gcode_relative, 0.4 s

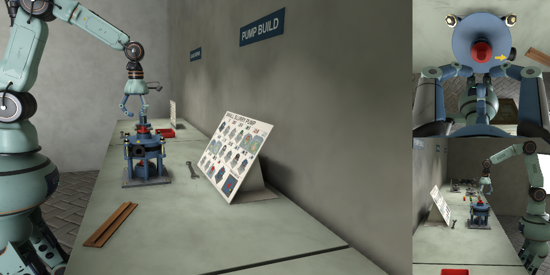R 431 -30 1112, 0 0 -100, -51 -86 0, 33, tips 0 -25 132, 21 12 132, -21 12 132. Base. Camera 412 -1108 1258, 27 94 -22, 96 -27 1

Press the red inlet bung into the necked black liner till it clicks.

G91 G1 X-57.3 Y4.0 Z27.7 A0.0 B0.0 C0.0 S33.1
